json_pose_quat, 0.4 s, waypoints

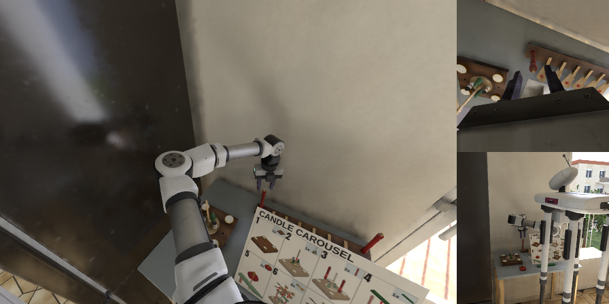R 771 37 942, -1 -1 -100, 37 -93 0, 46. Base. Camera 253 29 1490, 77 27 -58, 33 -94 0
{"arm": {"position": [0.771, 0.037, 0.942], "rotation": [0.002, 0.982, 0.187, -0.005], "gripper": 0.046}, "base": [0.000, 0.000, 0.000]}

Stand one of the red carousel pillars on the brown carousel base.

{"arm": {"position": [0.771, 0.037, 0.903]}}
